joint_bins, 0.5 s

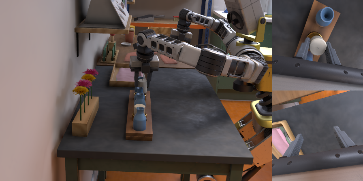R joints 133 79 -109 123 -77 98 -52, 352 -325 912, 17 2 -98, -98 -11 -17, 80. L joints 113 51 -101 93 -67 83 -32, 482 217 897, 8 -26 -96, -96 -29 0, 39. Torso joints 236. Base. Camera 346 1585 1352, 11 -94 -33, -99 -13 3

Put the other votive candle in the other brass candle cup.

128 128 128 128 128 128 128 186 126 126 128 123 128 128 125 77 128 128 128 128
